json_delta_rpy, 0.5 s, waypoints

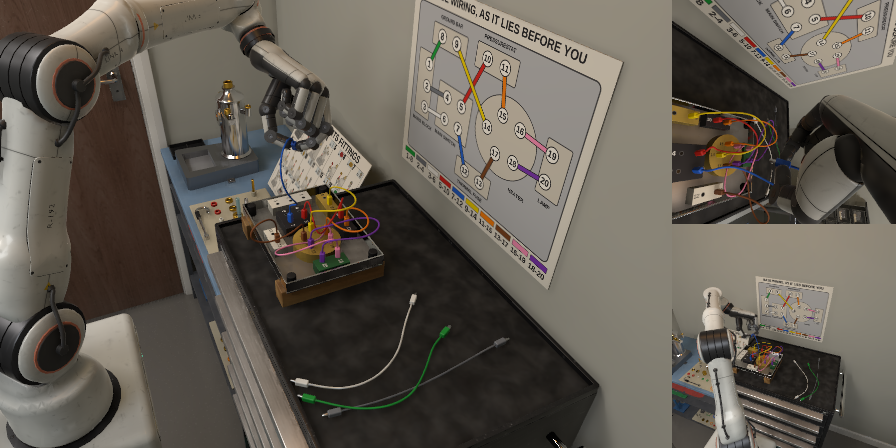R 537 180 242, -32 -44 -84, 79 -61 2, 0, tips 24 52 154, 26 78 157, 9 64 89, -14 61 79, -31 59 72. Base. Camera 238 -651 740, 34 72 -60, 91 -42 0

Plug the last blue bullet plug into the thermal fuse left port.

{"arm": {"position": {"x": -57.3, "y": -15.8, "z": -91.5}, "rotation": {"roll": -15.3, "pitch": 13.0, "yaw": 4.9}, "thumb": {"thumb_x": 0.9, "thumb_y": 5.9, "thumb_z": -2.4}, "index": {"index_x": 0.6, "index_y": -5.5, "index_z": -2.8}, "middle": {"middle_x": 0.0, "middle_y": 0.1, "middle_z": 0.1}, "ring": {"ring_x": -0.2, "ring_y": 0.3, "ring_z": -0.4}, "little": {"little_x": 0.5, "little_y": 0.0, "little_z": 0.1}}}
